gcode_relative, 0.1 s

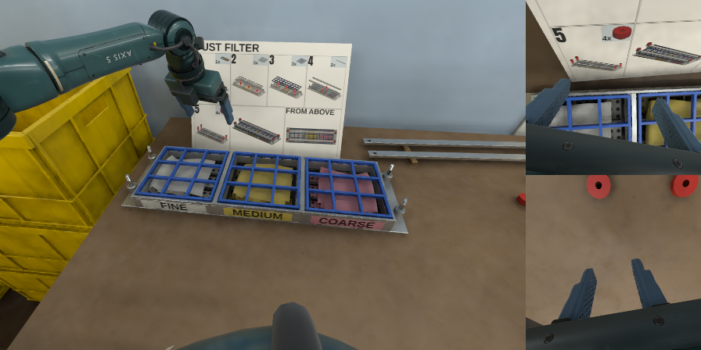R 413 -650 93, -1 0 -100, 79 -62 0, 44. L 655 194 145, 33 -10 -94, -26 -96 1, 100. Base. Head 6 43. Camera 112 8 464, 73 7 -68, 10 -100 0

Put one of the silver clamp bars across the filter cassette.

M100 (base) -0.4 -1.2 0.2
